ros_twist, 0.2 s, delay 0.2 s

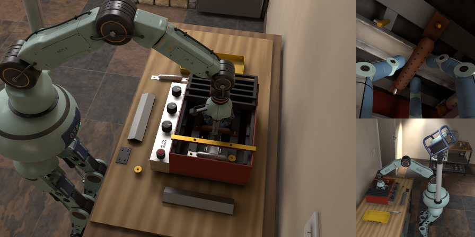R 607 62 915, 0 0 -100, 0 100 0, 36, tips 0 -26 147, 22 13 147, -23 13 147. Base. Camera 634 -758 1954, -12 62 -77, 98 20 0

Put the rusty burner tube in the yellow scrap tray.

twist: {linear: {x: 0.000, y: 0.000, z: -0.002}, angular: {x: 0.00, y: 0.00, z: 0.00}}
gripper: {position: 0.029}
thumb: {thumb_x: 0.000, thumb_y: 0.030, thumb_z: 0.000}
index: {index_x: -0.020, index_y: -0.016, index_z: 0.000}
middle: {middle_x: 0.025, middle_y: -0.010, middle_z: 0.000}
cmd_vel: {linear: {x: 0.000, y: 0.000}, angular: {z: 0.00}}
